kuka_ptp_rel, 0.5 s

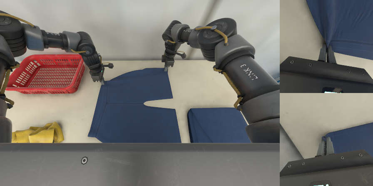R joints 91 3 -130 42 -62 29 46, 678 -187 828, 0 0 -100, -100 -1 0, 4. L joints 98 26 -126 89 -58 7 -116, 562 250 821, 0 0 -100, -100 0 0, 5. Torso joints 710. Base. Head 0 58. Camera 120 0 1391, 53 0 -85, 0 -100 0

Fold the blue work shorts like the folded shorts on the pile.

R: PTP_REL {A1 7.59, A2 8.27, A3 8.59, A4 20.08, A5 -5.29, A6 -8.50, A7 7.31}
R: GRIP(5.8)
L: PTP_REL {A1 3.25, A2 1.89, A3 1.29, A4 5.22, A5 -1.90, A6 -0.75, A7 2.52}
L: GRIP(0.0)
